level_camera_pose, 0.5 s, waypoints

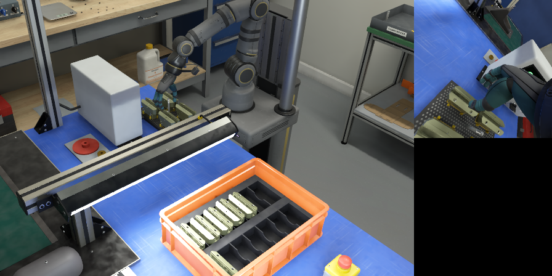R -118 914 1453, 11 99 8, -78 14 -61, 46, tips 13 10 105, 17 68 105, 3 69 105. Base. Camera 1051, 2 59 80, 100 -3 0
R471728613511599508422514439046t500500500i500500500m500500500 B500500500

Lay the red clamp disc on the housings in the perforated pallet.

R470731598503600503404503474042t500502500i500498500m500498499
